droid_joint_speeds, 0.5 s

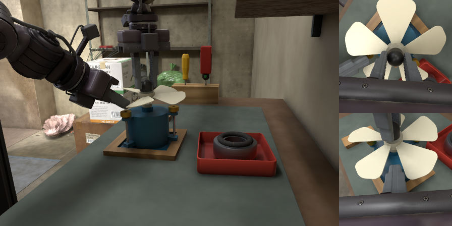R joints 65 54 -122 108 11 -4 58, 425 -62 985, 40 72 -57, 87 -48 0, 0. L joints 99 3 -128 87 -52 11 -56, 460 4 1018, 0 0 -100, 78 63 0, 29. Torso joints 931. Base. Camera 656 -604 1131, -22 93 -29, 98 22 -3

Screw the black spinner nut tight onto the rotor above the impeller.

[0.00, 0.00, 0.00, 0.00, 0.00, 0.00, 0.00, 1.00, 0.01, -0.02, -0.03, 0.00, 0.03, 0.01, -2.07, 0.99, 0.001, 0.000, 0.000, 0.000]
